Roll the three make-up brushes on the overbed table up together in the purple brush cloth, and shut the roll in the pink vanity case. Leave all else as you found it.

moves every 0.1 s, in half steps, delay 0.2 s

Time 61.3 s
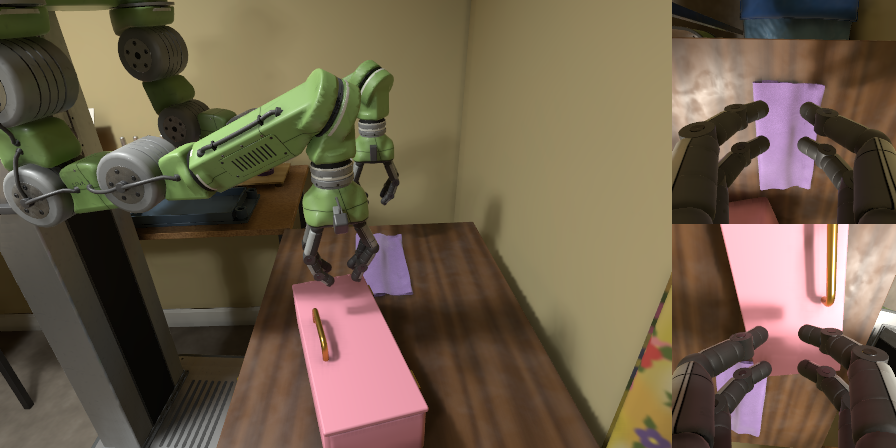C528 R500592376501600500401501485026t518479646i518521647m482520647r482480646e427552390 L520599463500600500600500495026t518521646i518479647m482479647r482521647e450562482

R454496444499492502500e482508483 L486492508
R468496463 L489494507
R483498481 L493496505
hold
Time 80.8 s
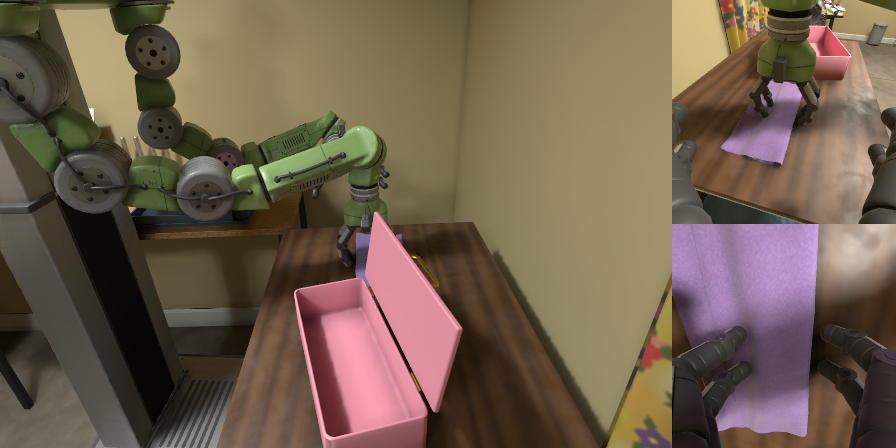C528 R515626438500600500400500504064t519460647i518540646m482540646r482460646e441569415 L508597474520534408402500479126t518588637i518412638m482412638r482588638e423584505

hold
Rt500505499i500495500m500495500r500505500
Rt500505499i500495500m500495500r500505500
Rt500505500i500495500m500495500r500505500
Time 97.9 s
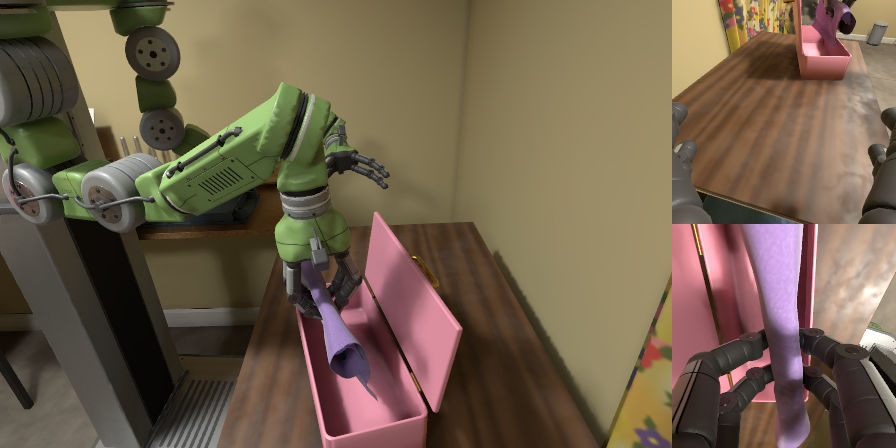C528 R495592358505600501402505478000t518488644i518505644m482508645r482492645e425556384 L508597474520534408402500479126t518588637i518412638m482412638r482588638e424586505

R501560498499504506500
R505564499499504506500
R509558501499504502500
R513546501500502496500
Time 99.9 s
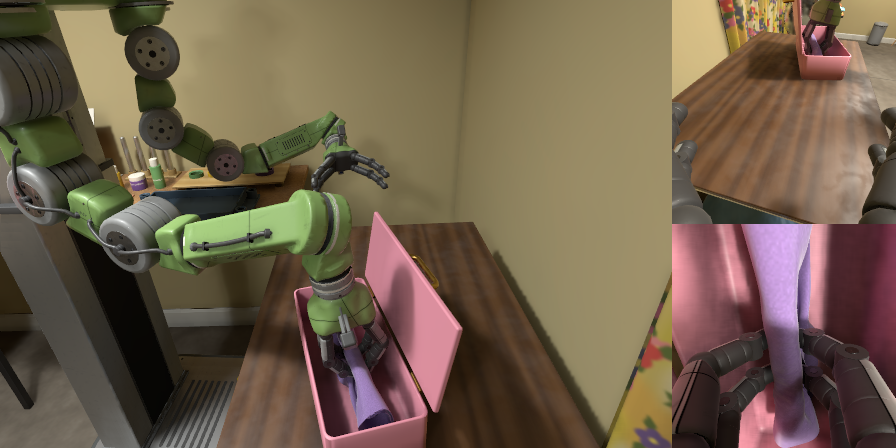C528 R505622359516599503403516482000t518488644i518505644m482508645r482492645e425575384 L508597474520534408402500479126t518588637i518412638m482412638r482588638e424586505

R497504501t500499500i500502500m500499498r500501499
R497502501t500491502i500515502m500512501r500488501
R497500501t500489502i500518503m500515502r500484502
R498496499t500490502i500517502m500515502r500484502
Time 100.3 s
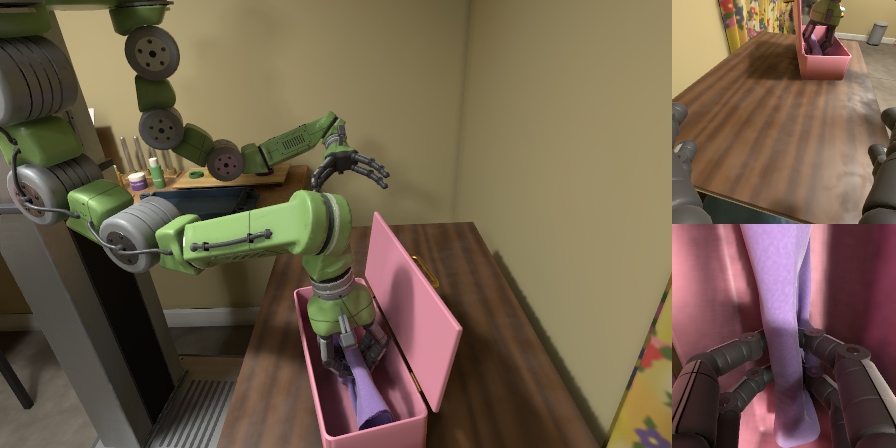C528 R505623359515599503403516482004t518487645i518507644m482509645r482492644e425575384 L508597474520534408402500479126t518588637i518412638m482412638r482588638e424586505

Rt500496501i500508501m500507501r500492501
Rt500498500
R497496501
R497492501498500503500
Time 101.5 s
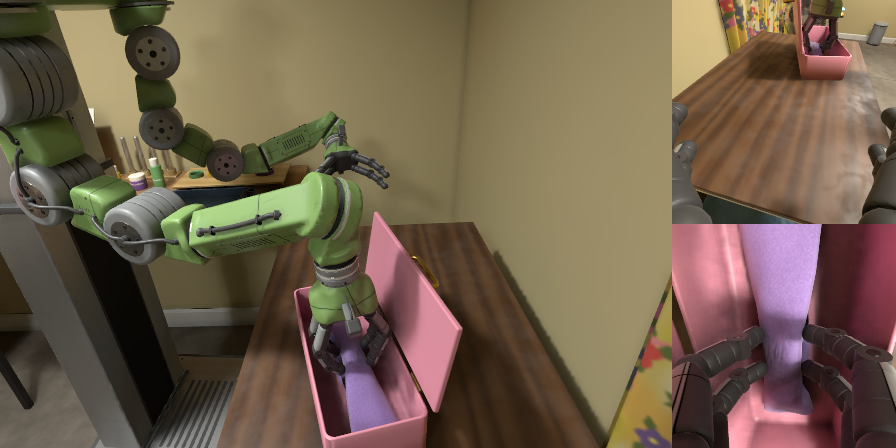C528 R504618359508600501403508478032t518476646i518524647m482523647r482476646e428570384 L508597474520534408402500479126t518588637i518412638m482412638r482588638e424586505

hold
R496488500t500497500i500503500m500503500r500497500
R496478500t500493500i500507500m500508500r500493500
R496474500m500507500
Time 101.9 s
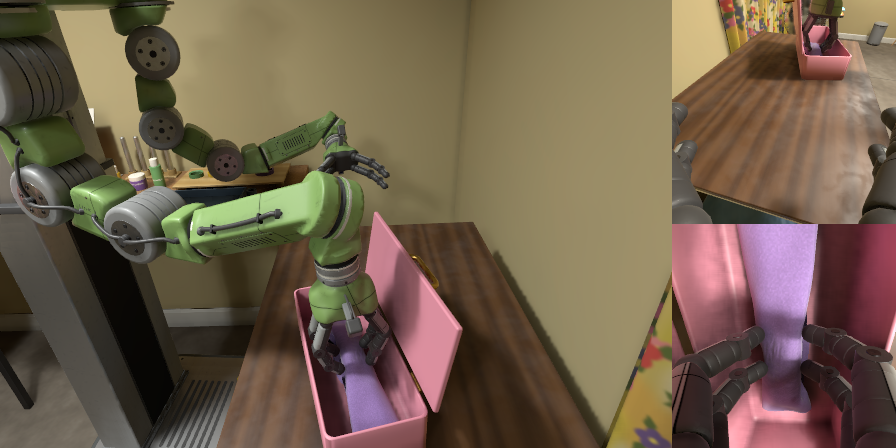C528 R504618359507600501403507478032t518476646i518524647m482523647r482476646e428570384 L508597474520534408402500479126t518588637i518412638m482412638r482588638e424586505

R494474499
R492464498
R490454497
R493434492
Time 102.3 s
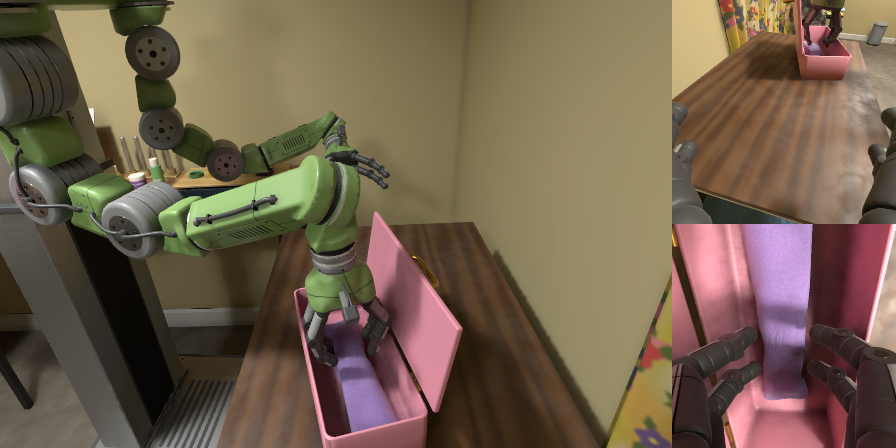C528 R503612359507600501403507479045t518469646i518530647m482530647r482469646e428568384 L508597474520534408402500479126t518588637i518412638m482412638r482588638e424586505

R497414482
R505400471
R513396461501500503500
R519394458e538402474 Le502502501
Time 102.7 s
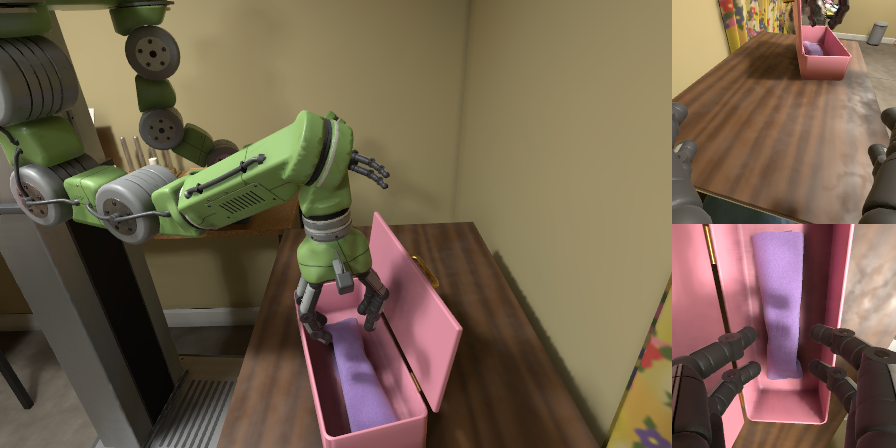C528 R502597356507600501403507478046t518469646i518531647m482531647r482469646e429561382 L508597474520534408402500479126t518588637i518412638m482412638r482588638e424586505

R524398458499500502500
R544414463498500503500
R569438473499498506500
R585468484497500505500
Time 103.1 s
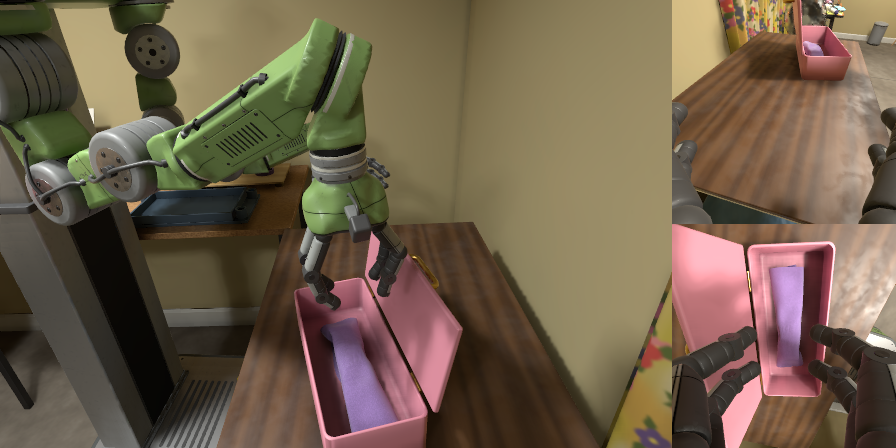C528 R506577348506600502403506479046t518469646i518531647m482531647r482469646e436541377 L508597474520534408402500479126t518588637i518412638m482412638r482588638e424586505

R590494496498500503500
R573504501498500503500
R552504502
R527502502
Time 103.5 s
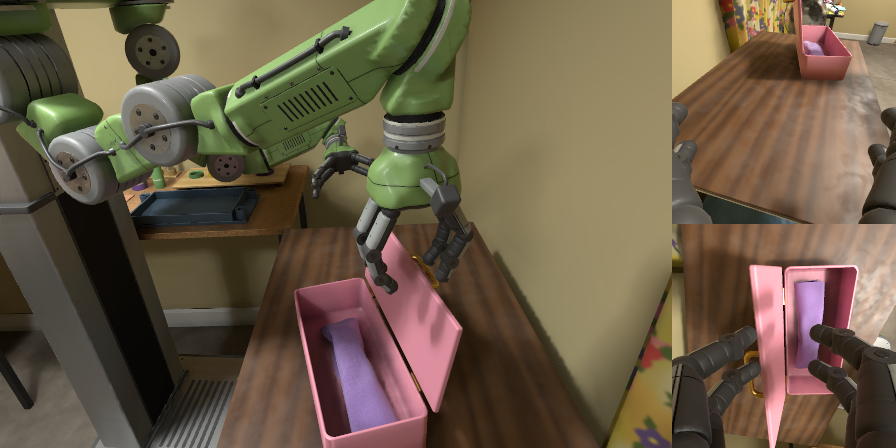C528 R525570344500600501402500478046t518469646i518531647m482531647r482469646e454528372 L508597474520534408402500479126t518588637i518412638m482412638r482588638e424586505

hold
hold
hold
hold
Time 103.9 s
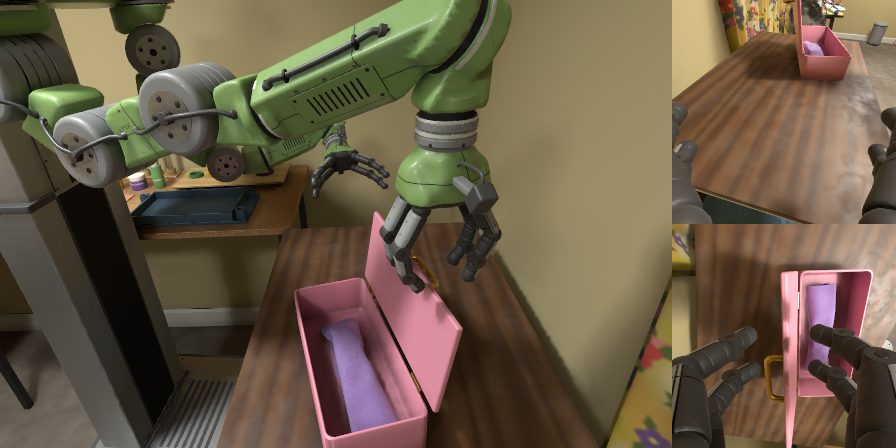C528 R530570344500600500402500478046t518469646i518531647m482531647r482469646e460525371 L508597474520534408402500479126t518588637i518412638m482412638r482588638e423586505

hold
R499522502
R499540502500502500500
R497546501
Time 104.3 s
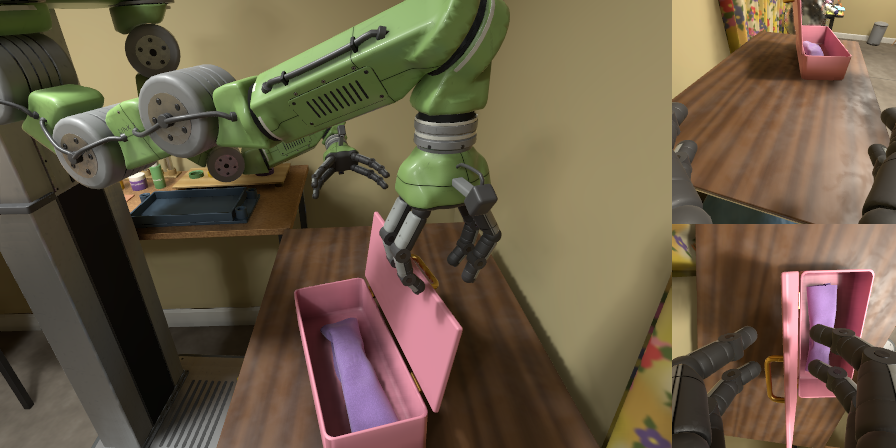C528 R531571344500600500402500478046t518469646i518531647m482531647r482469646e460525371 L508597474520534408402500479126t518588637i518412638m482412638r482588638e424586505

R493540500
R489528498499500497500
R483516497500500496500
R479506497501500494500
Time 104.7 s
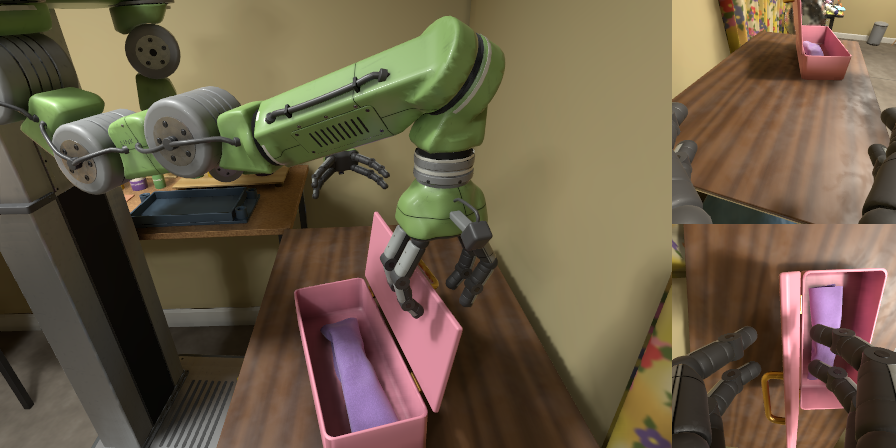C528 R530580344500600500402500479046t518469646i518531647m482531647r482469646e460532371 L508597474520534408402500479126t518588637i518412638m482412638r482588638e424586505

R471506497
R460508493501500494500
R448512491502500492500
R441518489503500490500
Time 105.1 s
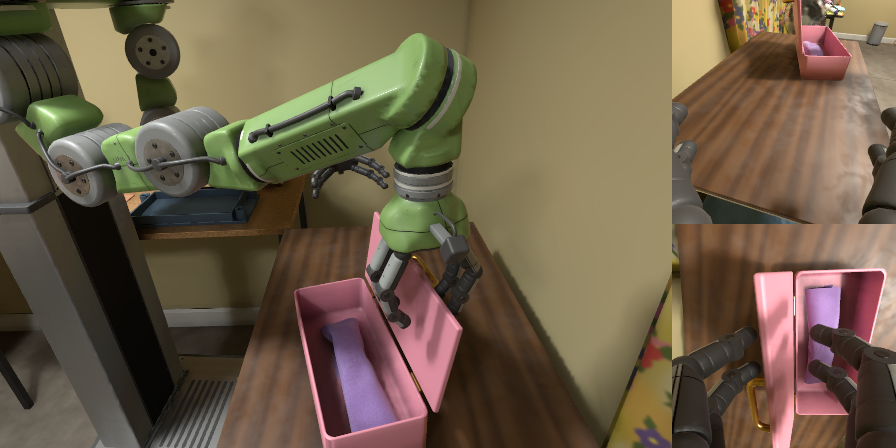C528 R526582343504600501402504479046t518469646i518531647m482531647r482469646e455538371 L508597474520534408402500479126t518588637i518412638m482412638r482588638e424586505

R443522490503500488500
R446526490503500488500
R449530489503500490500
R452536491503500490500
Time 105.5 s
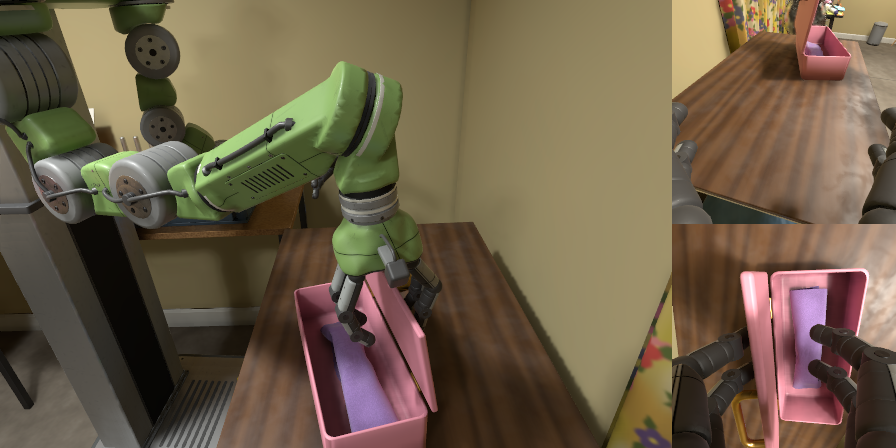C528 R515586341513599502403513479046t518469646i518531647m482531647r482469646e443549372 L508597474519534408402500479126t518588637i518412638m482412638r482588638e424586505

R456540493503500490500
R463540492502500492500
R467542493502500492500
R472540496502500492500e471544506 Le502498501
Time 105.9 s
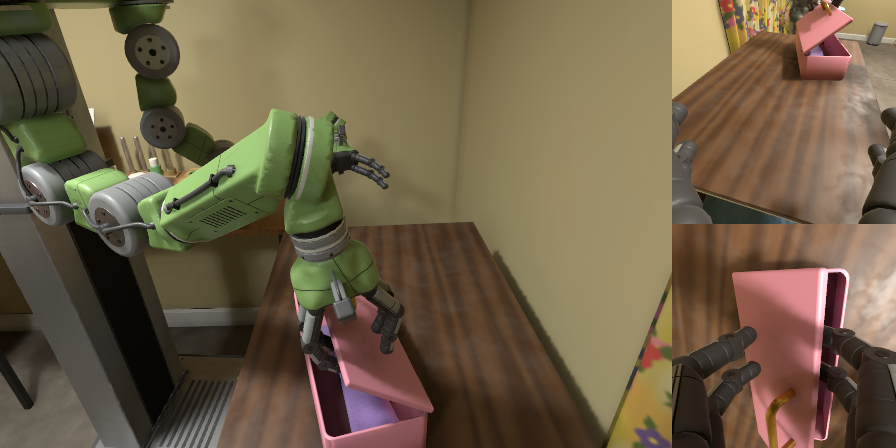C528 R505594339521598504404521480046t518469646i518531647m482531647r482469646e432560373 L508597474519534408402500479126t518588637i518412638m482412638r482588638e424586505

R477534496501500494500
R480526498
R480516498
R474512497
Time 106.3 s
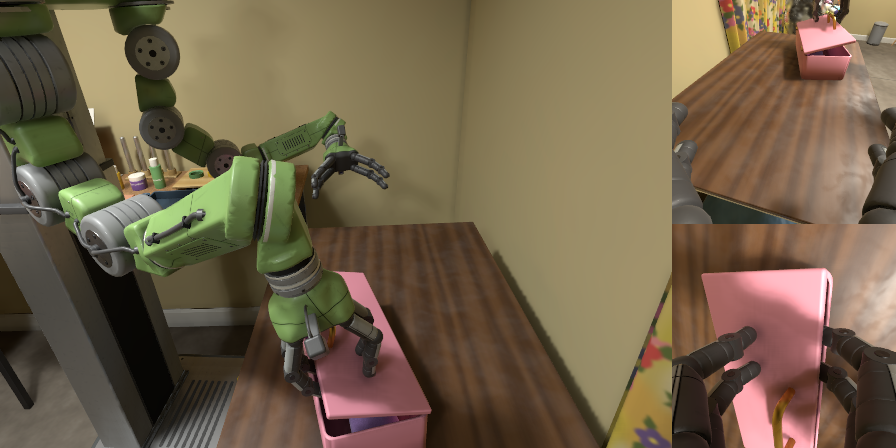C528 R500602338526597505406526480046t518469646i518531647m482531647r482469646e425569374 L508597474520534408402500479126t518588637i518412638m482412638r482588638e424586505

R471508495
R466508494
R466506494
R477508496
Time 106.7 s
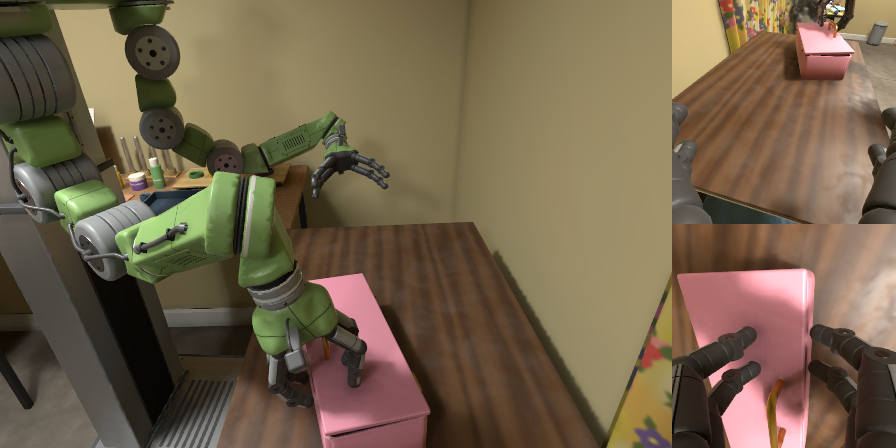C528 R495605337525597505406526480046t518469646i518531647m482531647r482469646e421571375 L508597474520534408402500479126t518588637i518412638m482412638r482588638e424586505

R489510498
R496512500
R496514500
R496518500
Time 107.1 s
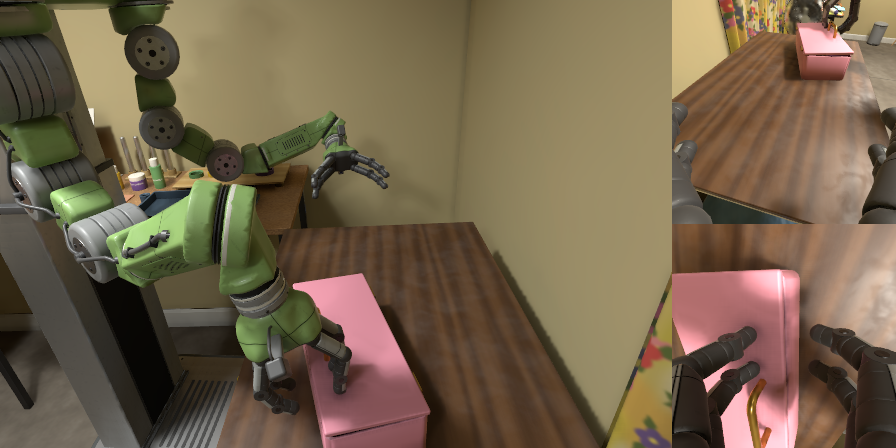C528 R491606336526596505406526480046t518469646i518531647m482531647r482468646e418573376 L508597474520534408402500479126t518588637i518412638m482412638r482588638e424586505

R496522500r500502501
Rr500503501
hold
Rr500504501
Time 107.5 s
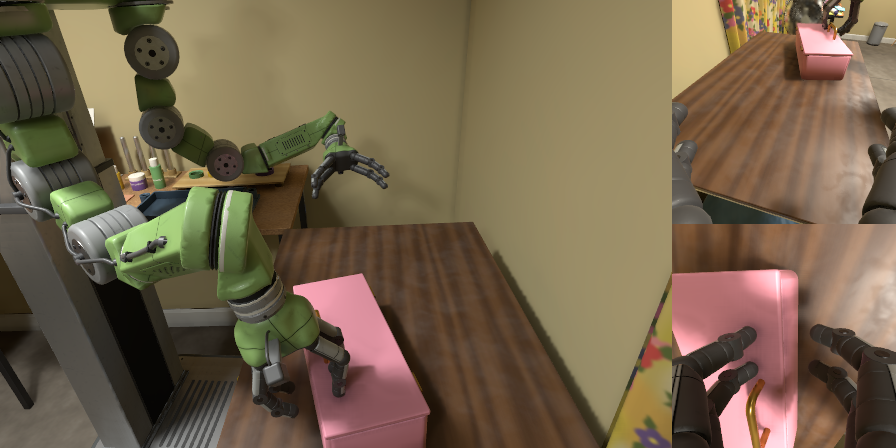C528 R491608336527596506406527480046t518469646i518531647m482531647r482467646e417574376 L508597474520534408402500479126t518588637i518412638m482412638r482588638e424586505

Rr500505501
R497512501t500497500i500504500m500504500r500502502
R496492500t500490500i500509500m500509500r500495502
R491466499t500488500i500512500m500511500r500490502
R489430498498500508500t500492500i500509500r500491500
R487406499496500511500
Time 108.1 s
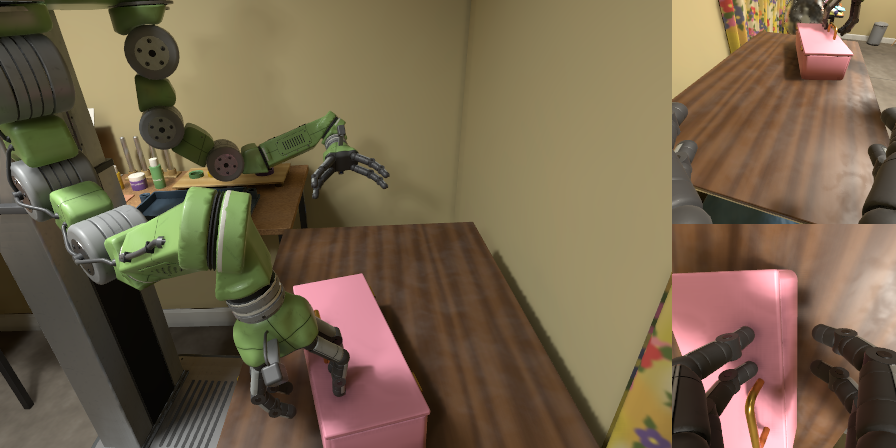C528 R490607336526596506406527480053t518465647i518534647m482534647r482465647e417574376 L508597474520534408402500479126t518588637i518412638m482412638r482588638e424586505

R487400499496500514500r500498499
R487408499497500517500m500501500
R489428498496500514500
R494450499497500510500
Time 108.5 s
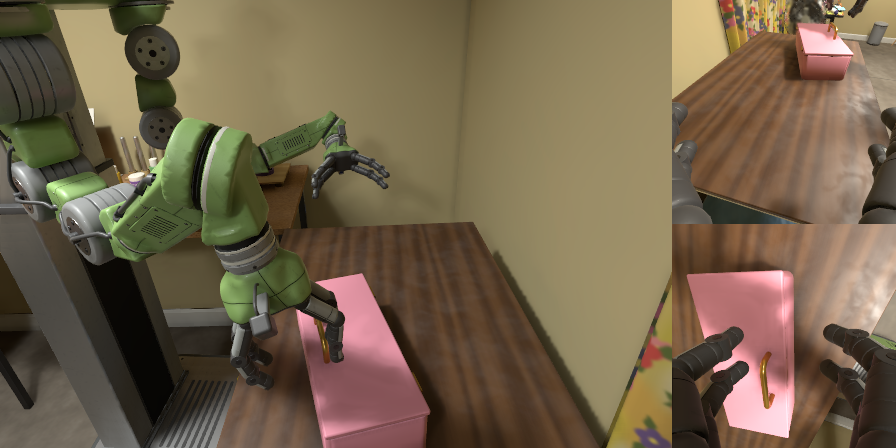C528 R488590335520598504404520480070t518457647i518543647m482542647r482457647e420562375 L508597474520534408402500479126t518588637i518412638m482412638r482588638e424586505

R496474500
hold
R497498501
hold
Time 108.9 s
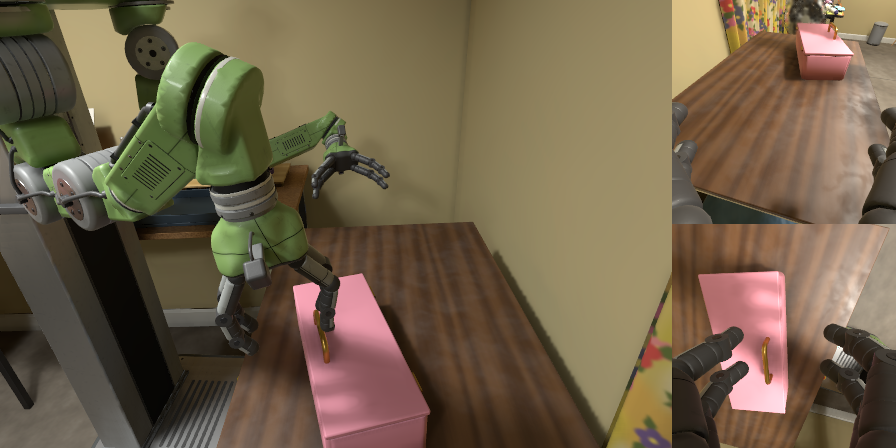C528 R486579335512599502403512479070t518457647i518543647m482542647r482457647e422550374 L508597474520534408402500479126t518588637i518412638m482412638r482588638e424586505

hold
hold
hold
hold
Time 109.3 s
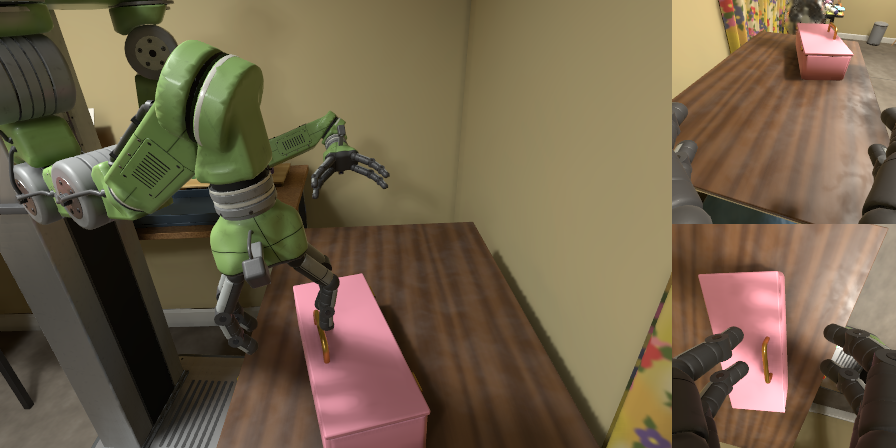C528 R486579335512599502403512479070t518457647i518543647m482542647r482457647e422550374 L508597474520534408402500479126t518588637i518412638m482412638r482588638e424586505

hold
hold
hold
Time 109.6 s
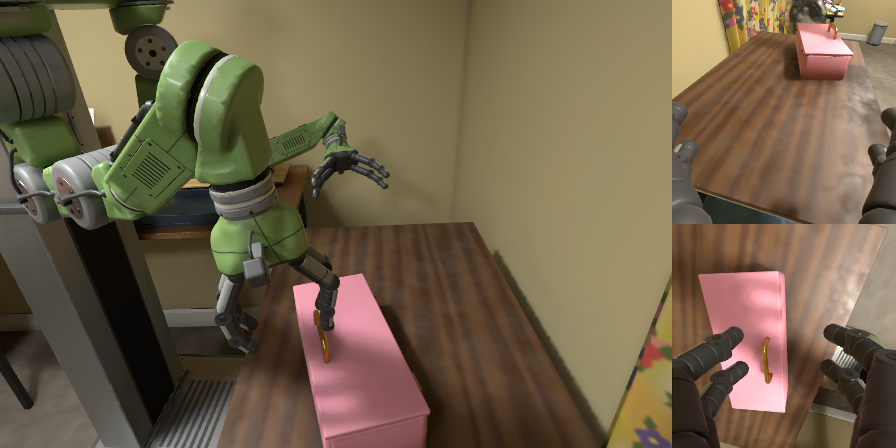C528 R486579335512599502403512479070t518457647i518543647m482542647r482457647e422550374 L508597474520534408402500479126t518588637i518412638m482412638r482588638e424586505

hold
hold
hold
hold
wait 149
done
